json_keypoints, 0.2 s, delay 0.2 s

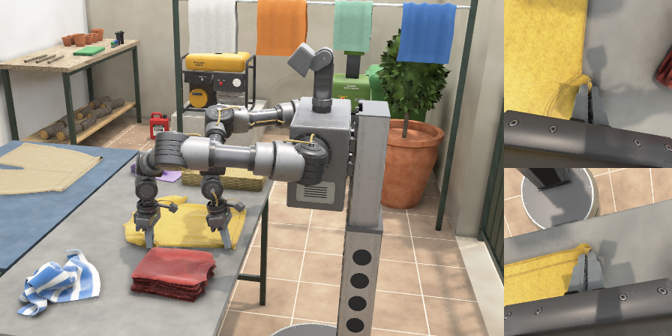R 328 141 17, -26 4 -97, 0 100 4, 2. L 583 190 17, 0 -1 -100, 0 100 -1, 4. Base. Camera -21 1690 923, 16 -92 -37, -98 -18 1
{"right": {"points": [358.7, 136.3, 132.5, 327.7, 130.2, 16.2, 327.8, 152.4, 17.2]}, "left": {"points": [582.9, 191.3, 136.9, 582.6, 201.9, 16.8, 582.6, 178.4, 17.0]}, "base": [0.0, 0.0, 0.000]}

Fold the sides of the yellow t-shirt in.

{"right": {"points": [357.2, 125.2, 147.1, 329.2, 125.9, 30.0, 329.3, 145.8, 31.8]}, "left": {"points": [585.4, 177.1, 164.2, 585.1, 187.4, 44.2, 585.1, 167.4, 44.2]}, "base": [-0.2, 0.0, 0.000]}
